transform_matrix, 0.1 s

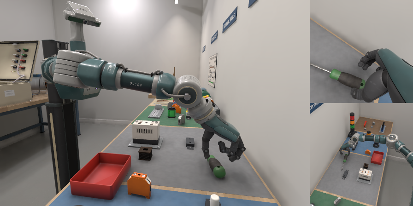R 750 -267 58, -4 14 -99, 98 22 -1, 53, tips 15 13 125, 24 81 125, 7 81 125, -10 40 66, -22 39 60. Base. Camera 713 -770 302, -30 94 -19, 95 30 0
matrix: -0.213 0.976 -0.038 0.750 0.967 0.217 0.137 -0.267 0.142 -0.008 -0.990 0.058; gripper: 0.053; thumb: 0.015 0.013 0.125; index: 0.024 0.081 0.125; middle: 0.007 0.081 0.125; ring: -0.010 0.040 0.066; little: -0.022 0.039 0.060
base: 0.000 0.000 0.000

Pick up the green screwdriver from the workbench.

matrix: -0.248 0.968 -0.036 0.749 0.959 0.251 0.134 -0.264 0.138 -0.002 -0.990 0.032; gripper: 0.052; index: 0.024 0.080 0.125; middle: 0.007 0.080 0.125; ring: -0.010 0.040 0.065; little: -0.021 0.039 0.059
